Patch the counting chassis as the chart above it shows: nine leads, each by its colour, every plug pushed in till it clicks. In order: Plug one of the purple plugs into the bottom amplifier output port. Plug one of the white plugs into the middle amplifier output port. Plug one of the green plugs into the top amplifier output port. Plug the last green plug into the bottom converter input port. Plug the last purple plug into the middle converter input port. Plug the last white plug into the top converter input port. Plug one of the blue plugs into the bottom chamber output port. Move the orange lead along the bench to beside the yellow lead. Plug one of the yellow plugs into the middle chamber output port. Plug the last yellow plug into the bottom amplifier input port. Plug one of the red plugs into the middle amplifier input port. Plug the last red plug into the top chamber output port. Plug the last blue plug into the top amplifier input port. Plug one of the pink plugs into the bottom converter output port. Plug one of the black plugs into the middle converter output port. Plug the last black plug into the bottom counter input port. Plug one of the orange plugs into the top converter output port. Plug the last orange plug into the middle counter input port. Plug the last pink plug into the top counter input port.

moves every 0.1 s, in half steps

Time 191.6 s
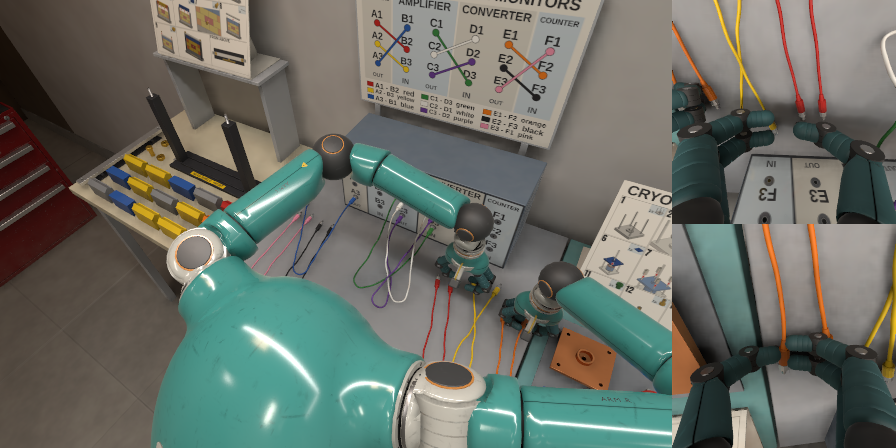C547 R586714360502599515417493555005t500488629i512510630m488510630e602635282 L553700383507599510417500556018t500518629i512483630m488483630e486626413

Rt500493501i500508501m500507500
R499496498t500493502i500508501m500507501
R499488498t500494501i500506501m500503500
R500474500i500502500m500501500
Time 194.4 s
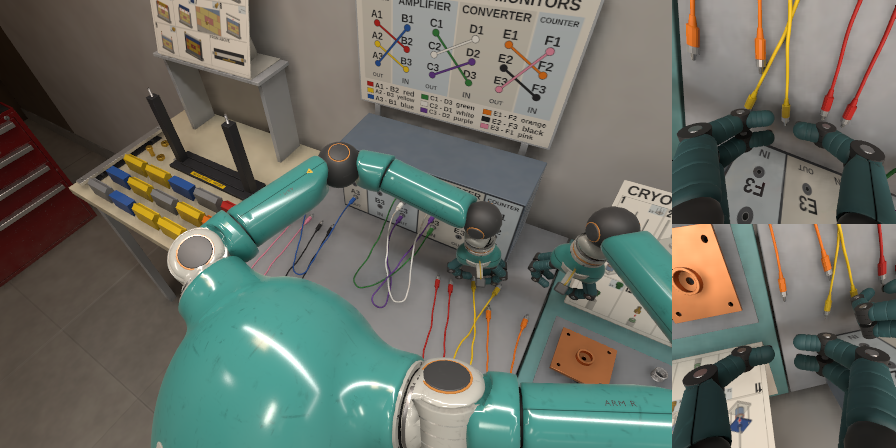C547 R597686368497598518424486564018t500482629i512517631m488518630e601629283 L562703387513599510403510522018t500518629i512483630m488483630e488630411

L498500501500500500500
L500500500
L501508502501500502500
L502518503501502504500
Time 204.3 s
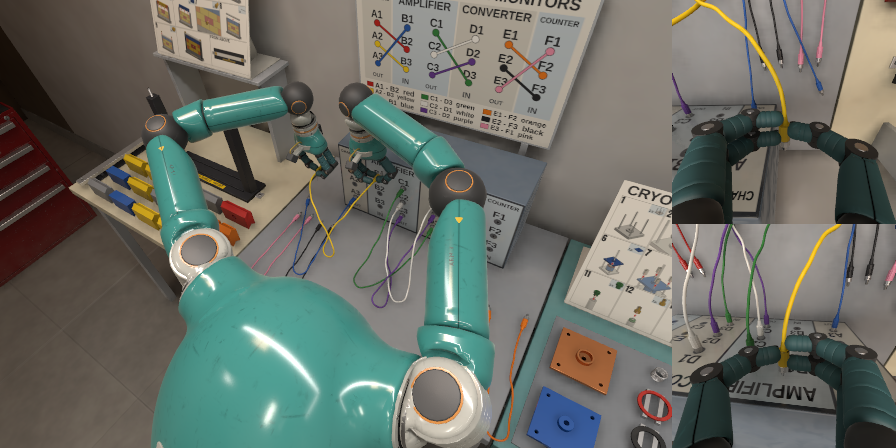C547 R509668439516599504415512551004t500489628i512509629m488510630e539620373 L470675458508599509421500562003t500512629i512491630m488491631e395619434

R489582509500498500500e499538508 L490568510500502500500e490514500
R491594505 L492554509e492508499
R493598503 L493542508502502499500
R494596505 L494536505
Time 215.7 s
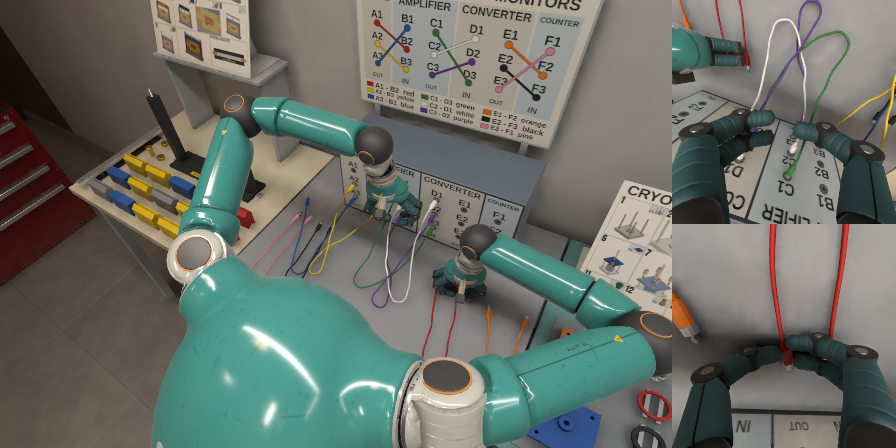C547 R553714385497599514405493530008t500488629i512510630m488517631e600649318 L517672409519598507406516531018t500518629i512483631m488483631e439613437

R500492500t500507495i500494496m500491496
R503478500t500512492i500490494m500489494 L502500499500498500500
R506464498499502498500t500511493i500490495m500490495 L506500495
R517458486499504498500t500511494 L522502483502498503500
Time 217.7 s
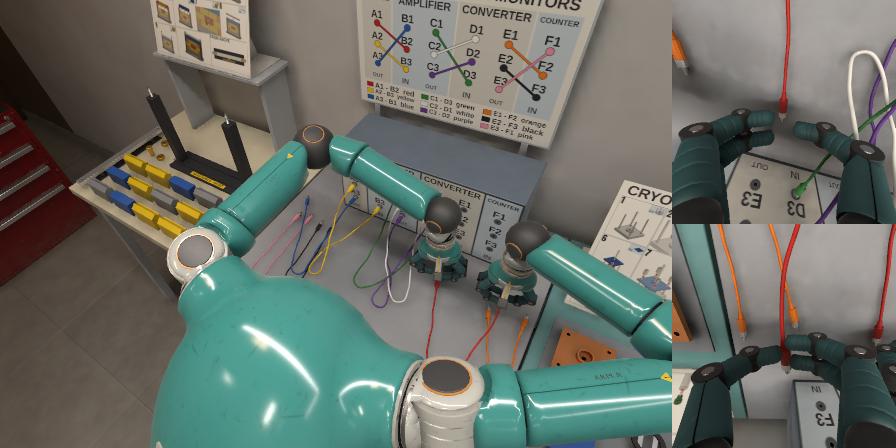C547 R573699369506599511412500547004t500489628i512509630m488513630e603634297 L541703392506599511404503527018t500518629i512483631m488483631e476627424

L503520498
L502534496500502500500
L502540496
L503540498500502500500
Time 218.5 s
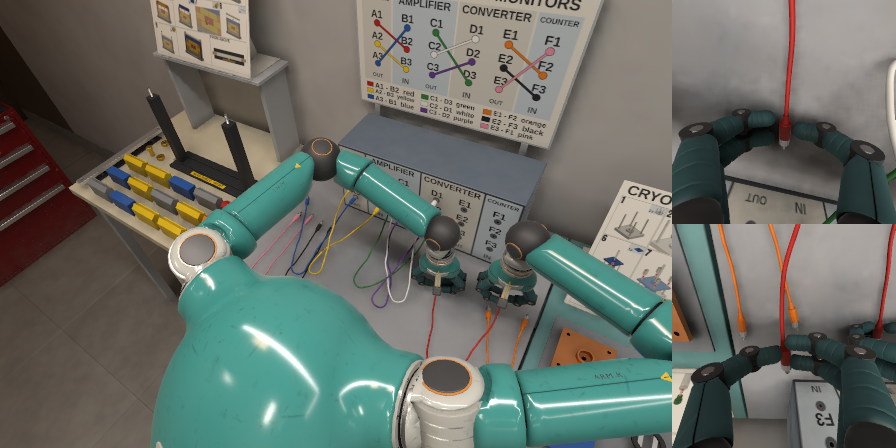C547 R573699369506599511412500547004t500489628i512509630m488513630e603634297 L541715391507599511404503528017t500518629i512484630m488483631e478635423

hold
Lt500496500i500503501m500504500
Li500504501m500505500
L498504501t500496500i500504501m500505500
Lt500496500i500504501m500505500
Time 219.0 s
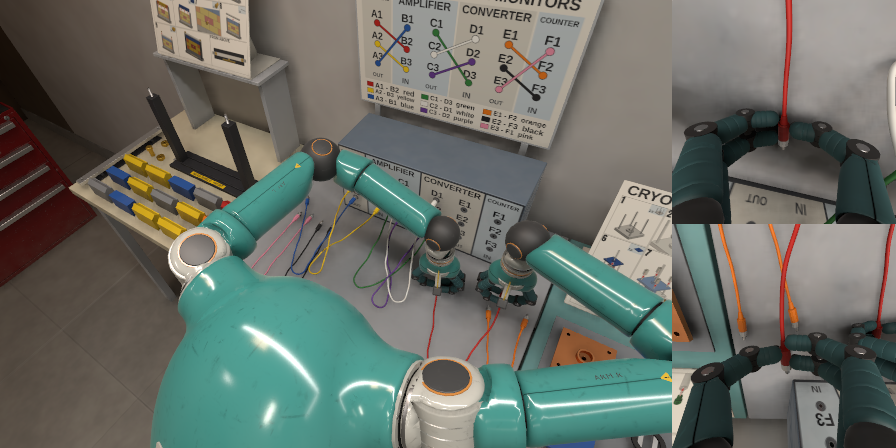C547 R573699369506599511412500547004t500489628i512509630m488513630e603634297 L541716391507599511404504528009t500514629i512487630m488487631e478635423

L498504501i500504501m500505500
Lt500502500i500504501m500501500
Lt500499499i500501500m500502499
Lt500494496i500504498m500506497
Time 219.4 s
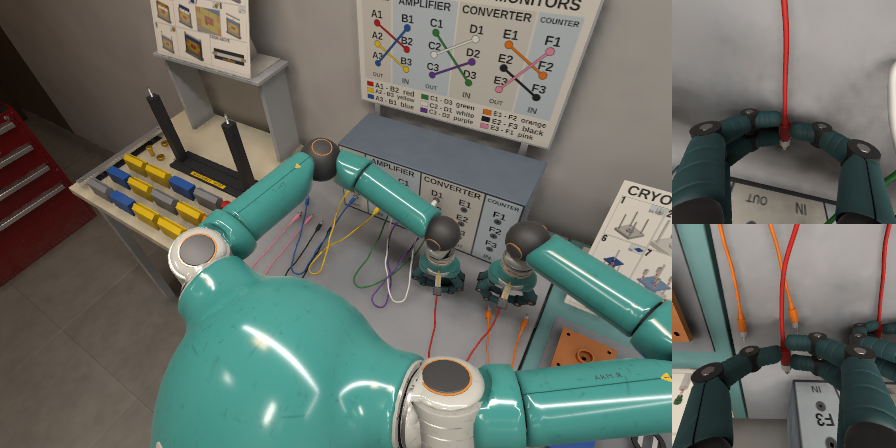C547 R573699369506599511412500547004t500489628i512509630m488513630e603634297 L542716391507599511404504528007t500514629i512490630m488489631e478635423

Lt500488493i500507496m500509495
Lt500486492i500510495m500511494
hold
Lm500511494
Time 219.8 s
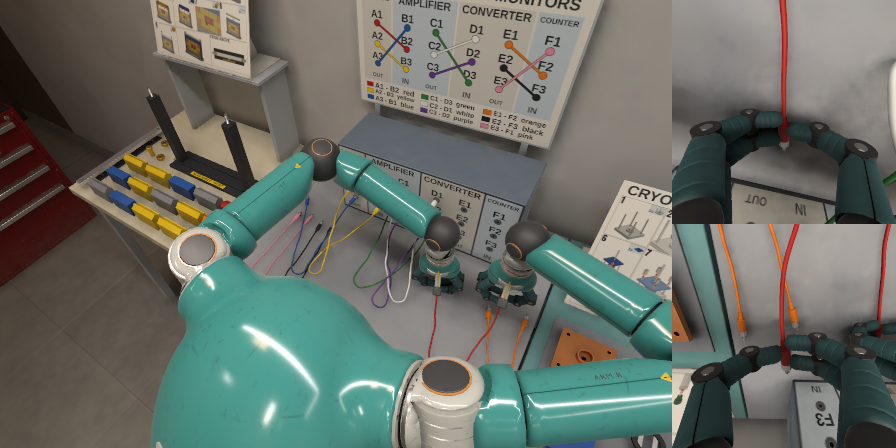C547 R573699369506599511412500547004t500489628i512509630m488513630e603634297 L541716391507599511404503528004t500511628i512491629m488490630e478635423

Lm500512494
hold
hold
L499496498
L499488498
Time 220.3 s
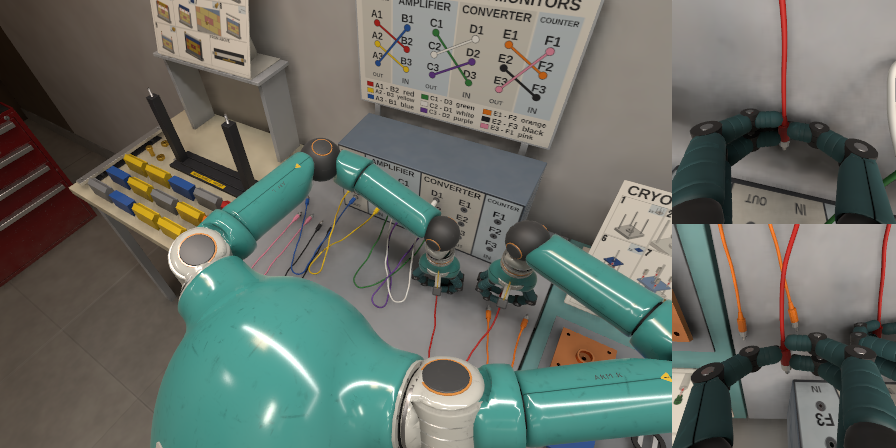C547 R573699369506599511412500547004t500489628i512509631m488513630e603634297 L541715391507599511404503528004t500511629i512491629m488490630e478635423

L500474500
L498462501
L500466500
L500476500e497478500
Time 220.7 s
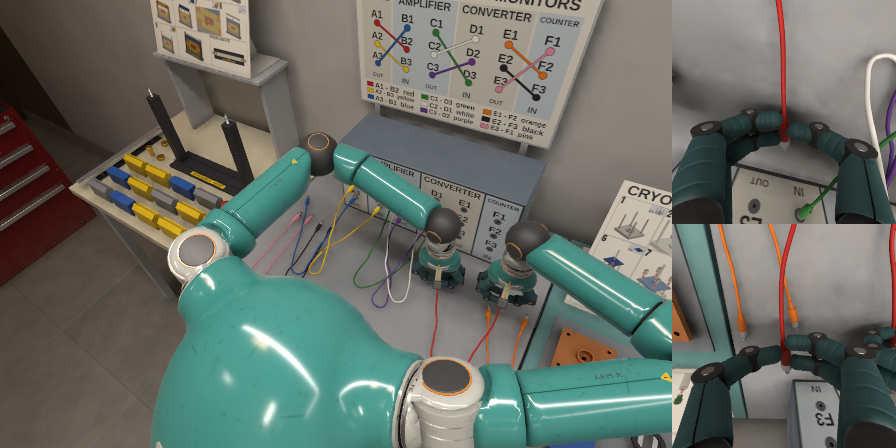C547 R573698369506599511412500547004t500489628i512509631m488513630e603634297 L541709391507599511404503528004t500511629i512491629m488490630e477631423

L500488500
hold
L500498500
hold
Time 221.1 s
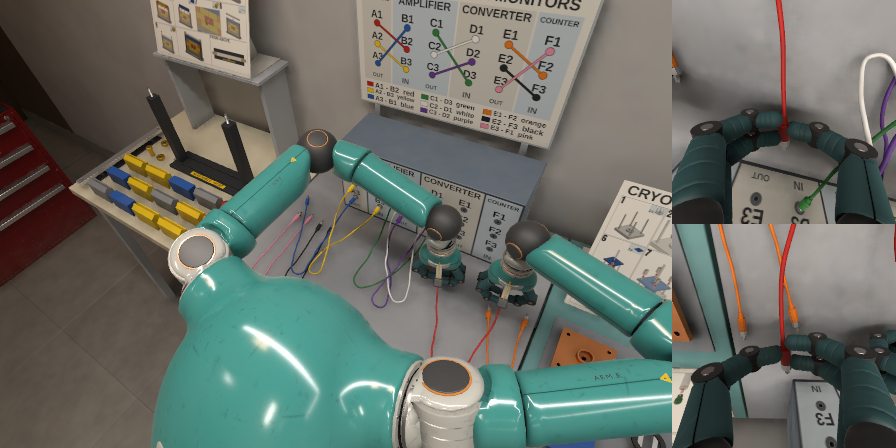C547 R573698369506599511412500547004t500489628i512509631m488513630e603635297 L541707391507599511404503528004t500511629i512491629m488490630e477629423

R500498500 L500498500
R498490501 L498484501
R495480504 L495466504
R492464506 L493438508500502500500
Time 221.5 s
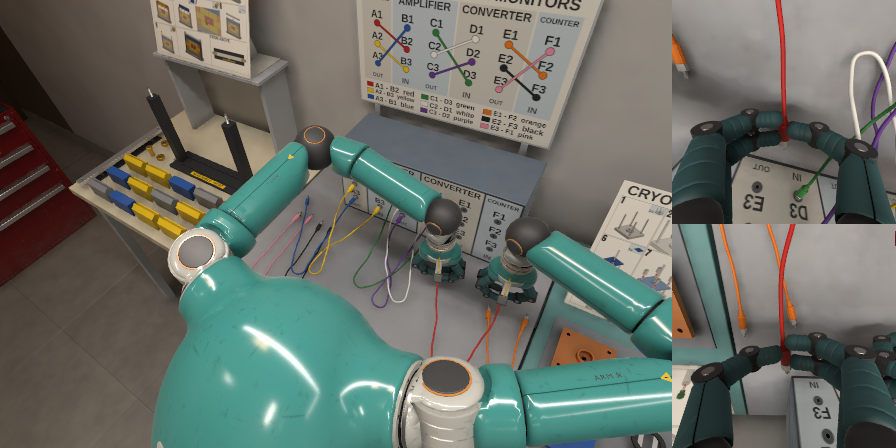C547 R573695370506599511412500547004t500489628i512509631m488513630e603634297 L541702391507599511404503528003t500511629i512491629m488490630e476627423

R492450509 L492416509
R490442510499502498500 L489402509500502500500
R490438510 L487400510e476442499
R489430512 L487400513
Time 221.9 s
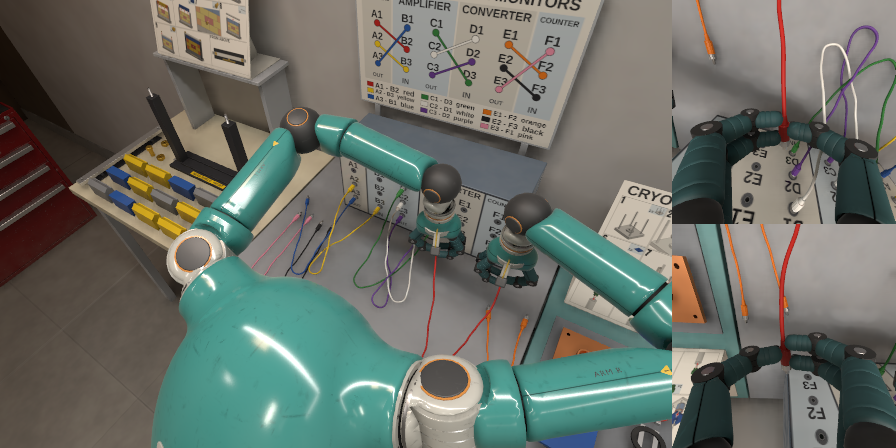C547 R571684372506599510412501548004t500489628i512509631m488513630e602630300 L539683393507599511405504530003t500511629i512491629m488490630e471616424

R486422514 L486406514501502502500
R482416519e491466533 L482418517
R479412525499502498500 L477430523498504501500
R469428535 L466448535498506501500
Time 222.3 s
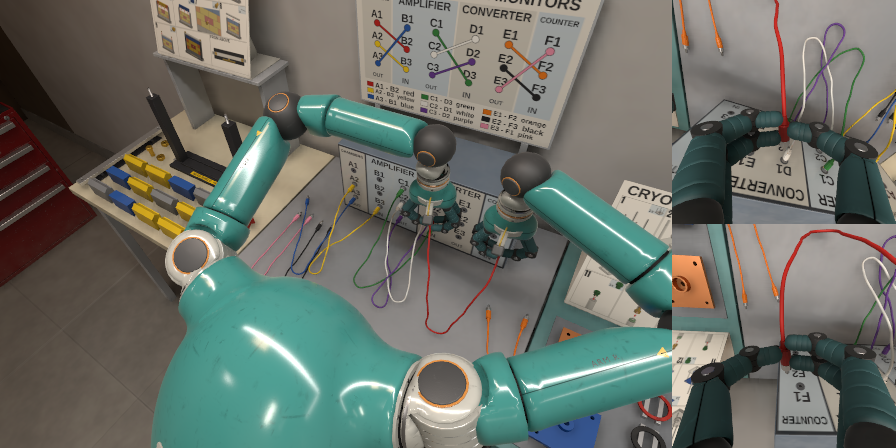C547 R566664377507599510413501549004t500489628i512509631m488513630e601624308 L534663398507599510405503532003t500511629i512491629m488490630e464607425

R455450546498502497500 L452466546501506502500
R442472559499504496500t500509494i500491495m500492496 L438482560501508502500
R432490569499504496500 L428492570501510502500e412502537
R429500575498504497500e453486599 L423498574501510502500e408504532
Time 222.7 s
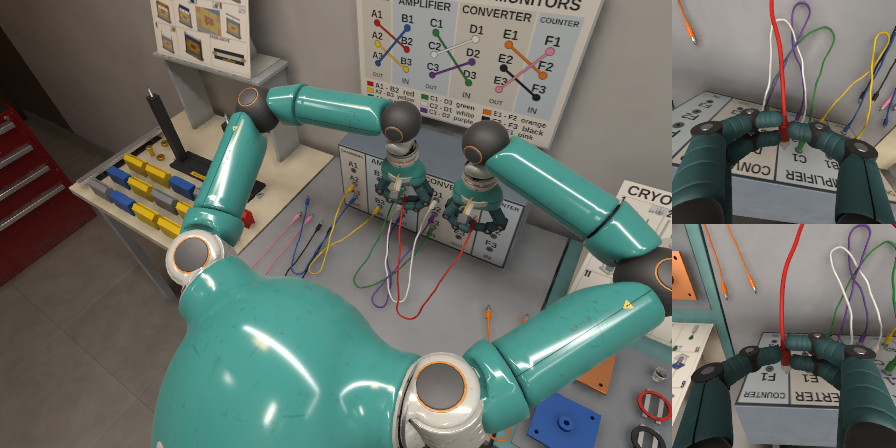C547 R555659388509599509414504550004t500489628i512509630m488513630e595621327 L522660410507599511407502537003t500511629i512491629m488490630e449607432

R427500576498504497500e444468591 L422500575501510502500e404510528
R427500576499504496500e438470583 L422500575500512503500e403514523
R426500574500506497500t500511494i500490495m500491496e434484584 L422500575500512503500e410514516
R427500576500506497500t500511493i500489494m500491495e428492580 L423498574500510500500e409512508
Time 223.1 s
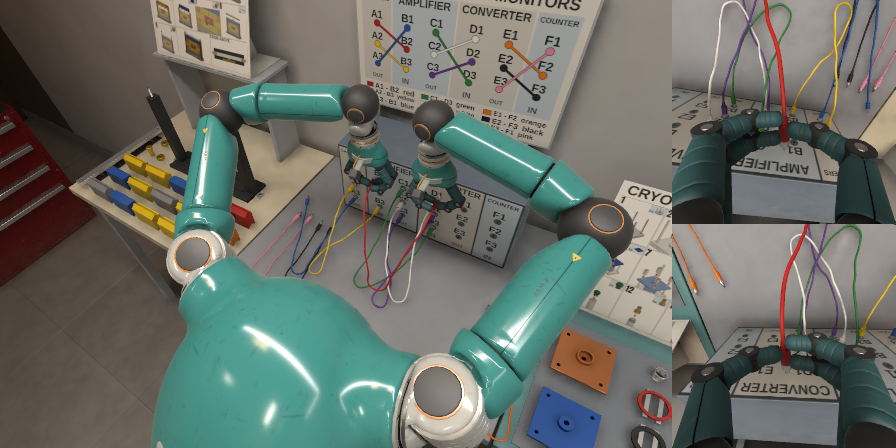C547 R537658407512599507416507554004t500490629i512509631m488513630e581616346 L502660428507599510411502546003t500511629i512491629m488490630e429609437

R429502575500504497500t500510494i500490495m500492496e422492575 L423500574501510502500
R426502574499504496500t500512493i500489494m500490495 L422500575501510502500
R429502575t500513492i500488493m500489494 L422500575501512502500
R429502575500504497500 L422502575501512502500
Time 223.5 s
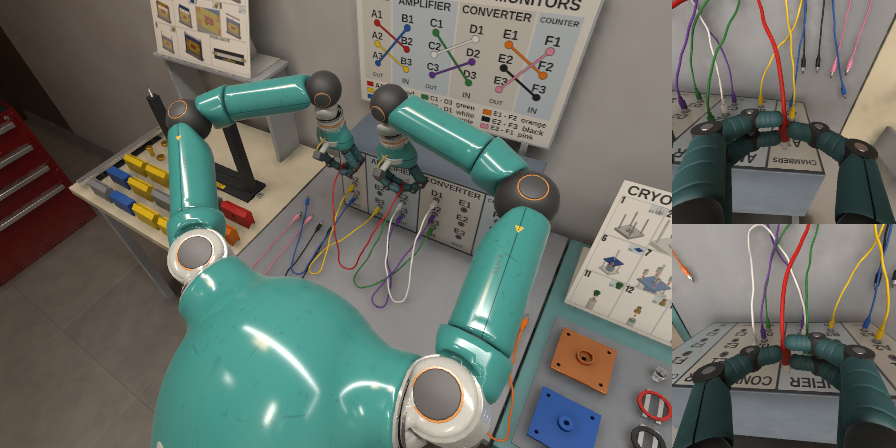C547 R522659423515599505418510556004t500490629i512508631m488513630e562615362 L485660444507599510415501553003t500511629i512491629m488490630e410613436

R434508571500504497500 L428506570501510502500
R440524563500504497500 L437524563501508502500
R450544553 L447544552500506500500
R464568539502502499500 L460558540500506500500e464514490
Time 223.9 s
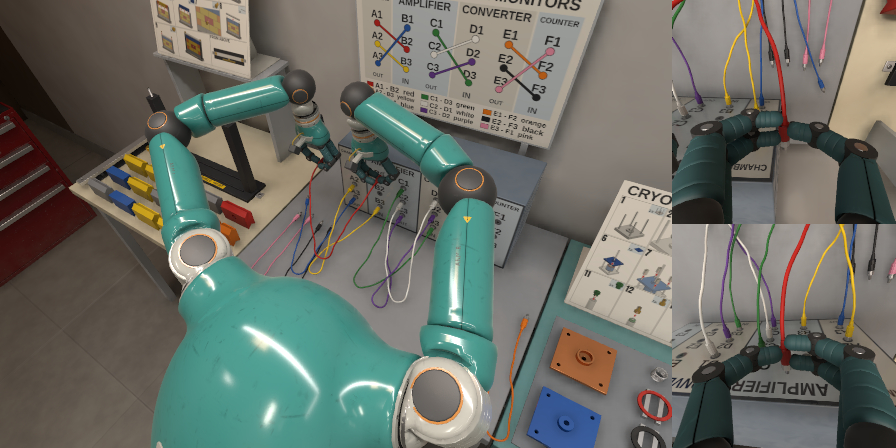C547 R510666436517599503420512559004t500490629i512508631m488513630e542618372 L472667457508599509419501558003t500511629i512491629m488490630e397617434

R476586524e471540518 L473560527
R484594515500500500500e484544512 L484550515501502502500
R490590510500500500500 L490538510
R495574507 L493526508
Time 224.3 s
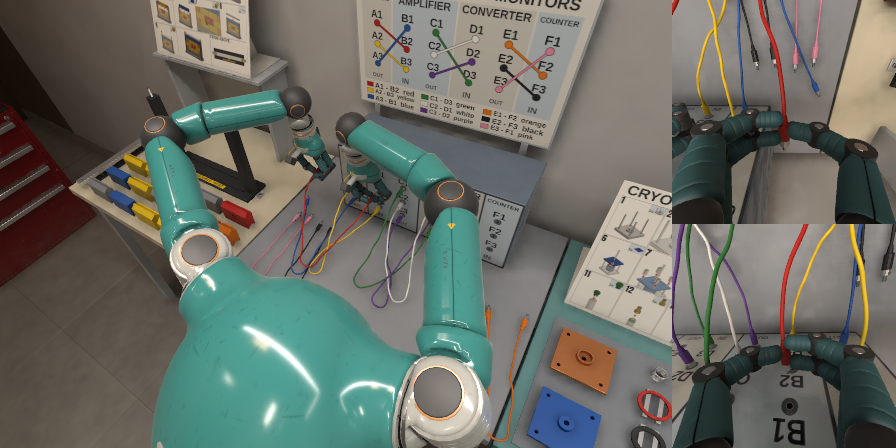C547 R507685439517598503420513559004t500490629i512508631m488513630e537628375 L468677460507599509420500560003t500511629i512491629m488490630e393620433

R495544504 L497514505
R498522501
hold
hold
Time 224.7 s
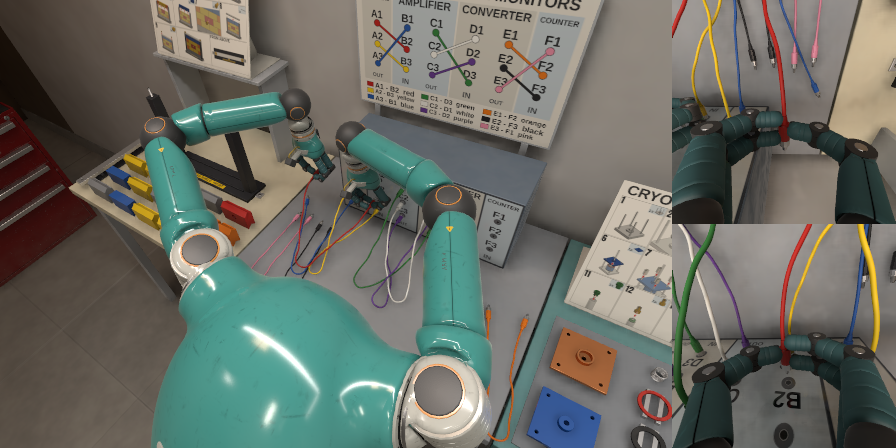C547 R506690440517598503420512559004t500490629i512508631m488513630e537632376 L468678461507599510420500560003t500511629i512491629m488490630e393620433

hold
R500498503
R502498506
R505496509502502499500
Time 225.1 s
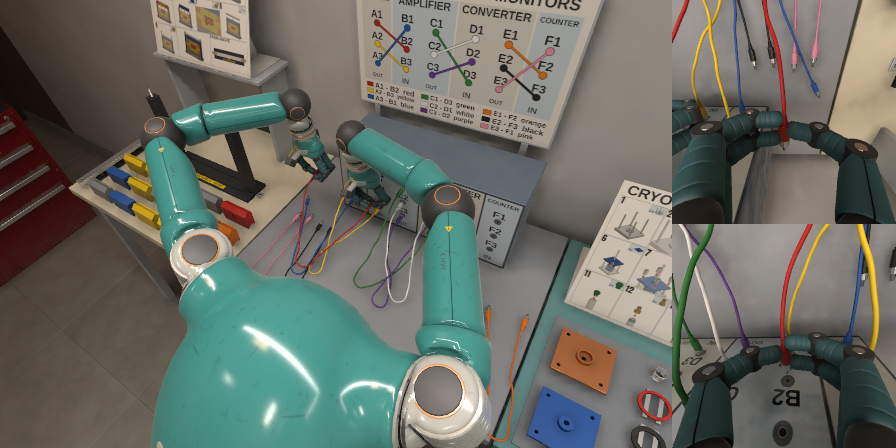C547 R507689441517598503420512559004t500490629i512508631m488513630e536632376 L468678461507599510420500560003t500511629i512491629m488490630e393620433

R506496511
R507498512
R507498512
R509498511
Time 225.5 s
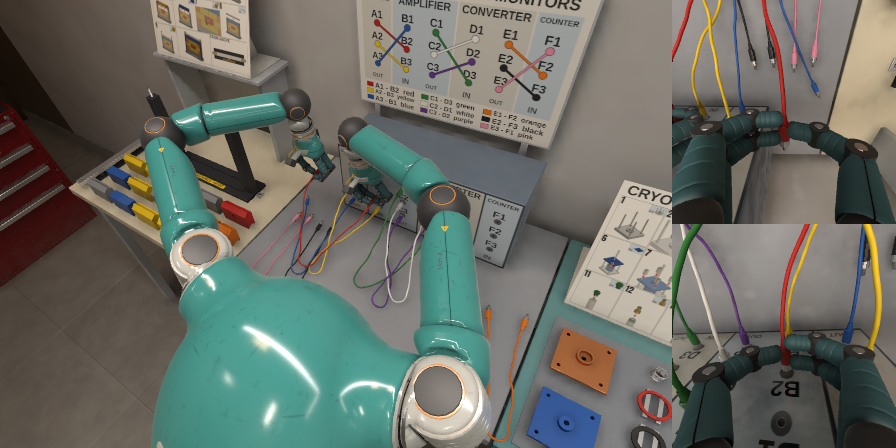C547 R508689443518598503421512560004t500490629i512508631m488512630e535632376 L468678461507599510420500560003t500511629i512491629m488490630e393620433

R510500513
R510500515
R511498517
R512498516 L500502500500502500500
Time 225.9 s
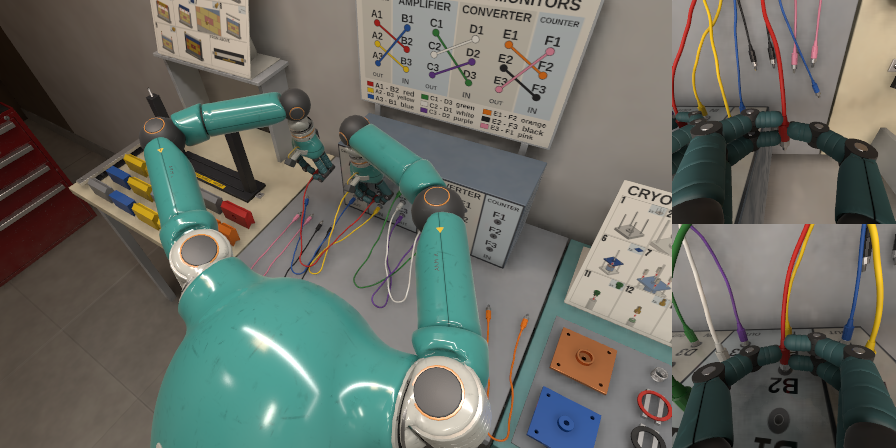C547 R509689444518598503421513559004t500489630i512508631m488511630e532633377 L468678460507599510420500560003t500511629i512491629m488490630e393620433

R514498514
R513498513
hold
hold
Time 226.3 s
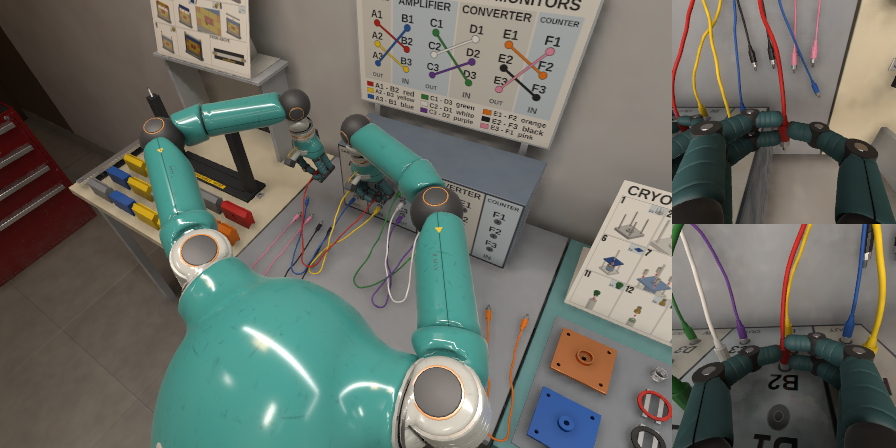C547 R509689445518598503420512559004t500489630i512508630m488512630e532633377 L468678460507599510420500560003t500511629i512491629m488490630e393620433

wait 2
Rt500514490
R508500507t500509493i500493495m500493496
R507500505t500501497i500501498m500499498
R504500502t500494500i500507500m500504500
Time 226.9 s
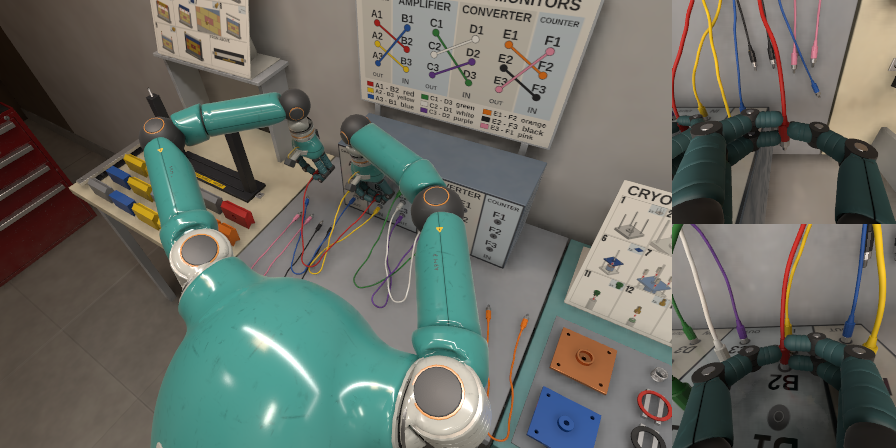C547 R509689445518598503421512559004t500489629i512509630m488512630e532633377 L468678460507599510420500560003t500511629i512491629m488490630e393620433

R503498500t500493500i500508500m500505500
R499494496i500507501m500504501 L501500502
R495482491i500505501m500503501
R494468489
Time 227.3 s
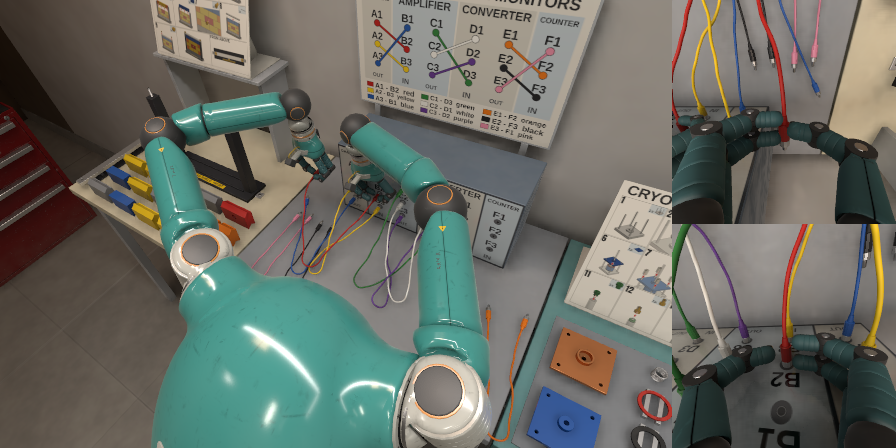C547 R509687444518598504421512560017t500482629i512516630m488516631e534631376 L468678461507599510420500560003t500511629i512491629m488490630e393620433

R496448485501500502500i500501500m500501500 L506500498
R502432480e524458488 L515500493
R518430471502498506500e551452480 L533500487
R530442461503498507500 L549500478500498500500
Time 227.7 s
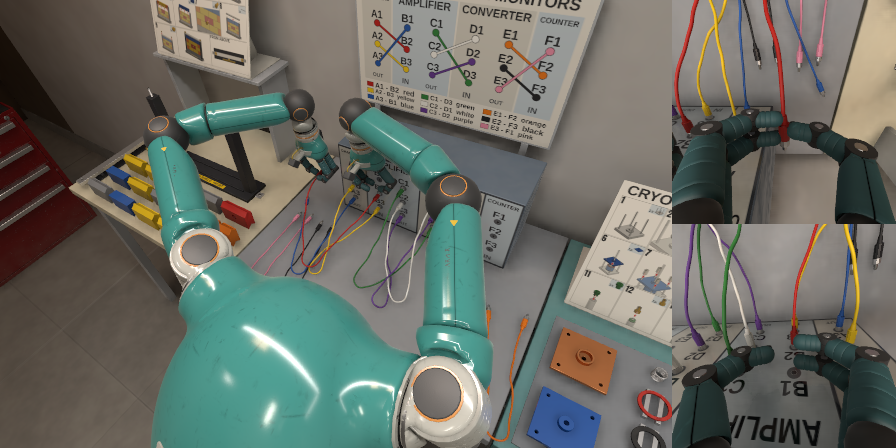C547 R510674440516599505420510559018t500482629i512517630m488517631e540623374 L472678459507599510420500560003t500511629i512491629m488490630e396620435

R541464452506498511500 L566500473
R543484448504496512500 L570502472
R535490457505496509500 L558498477
R522496470502498506500 L540498483
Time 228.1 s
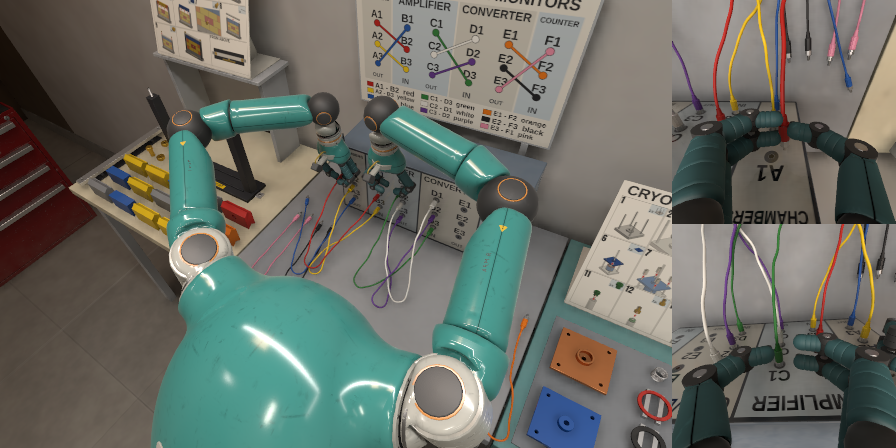C547 R518668430509599510418501558018t500482629i512517630m488517631e559621366 L485678454507599510420500560003t500511629i512491629m488490630e408620438

R509498485501498504500 L518500491500500497500
hold
L498500501
hold
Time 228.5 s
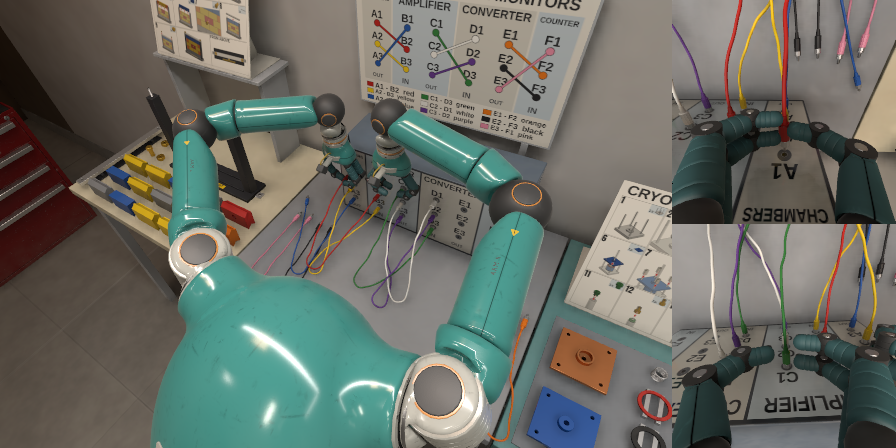C547 R519668428507599511418499557018t500482629i512517630m488517631e562621365 L488678452508599510420500560003t500511629i512491629m488490630e409620439

hold
L501500502
L502500503498500501500
L502500506500498503500
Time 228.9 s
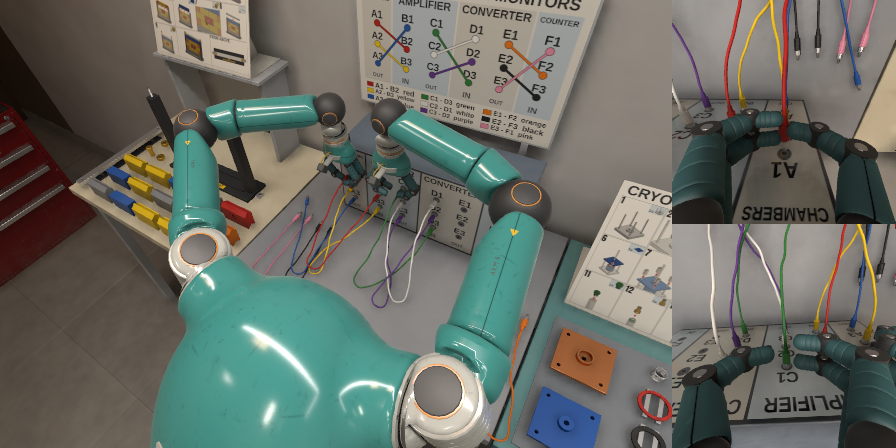C547 R519668428507599511418499557018t500482629i512517630m488517631e562621365 L488678453507599509420500559003t500511629i512491629m488490630e410621439

L505500509500498503500
L507500509
L507500509
L507500512
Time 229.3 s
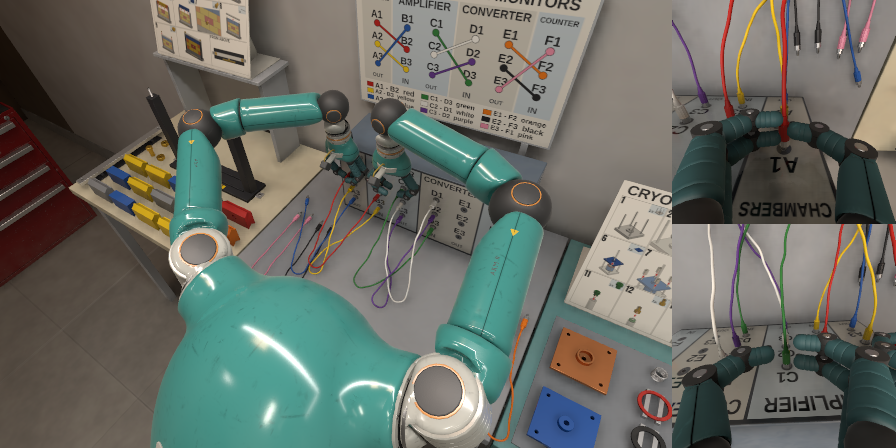C547 R519668428507599511418499557018t500482629i512517630m488517631e562621365 L489678455506599509419500559003t500511629i512491629m488490631e412621439

L507500512
L508500514
L511500517
L511500517
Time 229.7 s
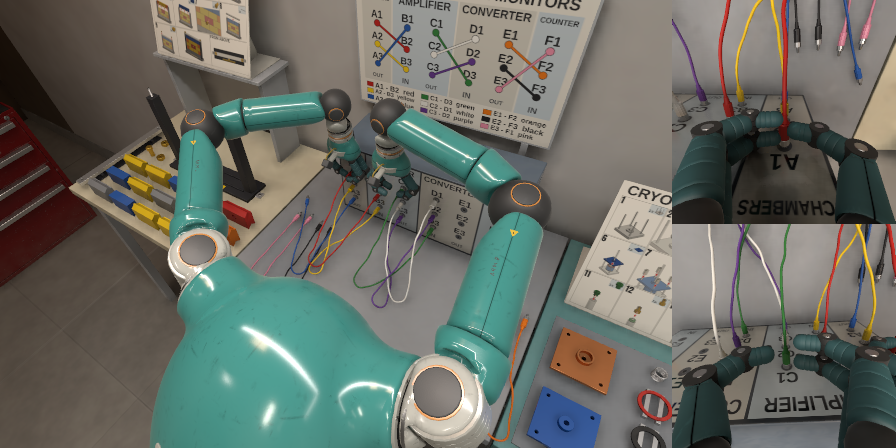C547 R519668428507599511418499557018t500482629i512517630m488517631e562621365 L490678456506599509419499559003t500511629i512491629m488490631e414621440

L509500518
L507500512
hold
hold
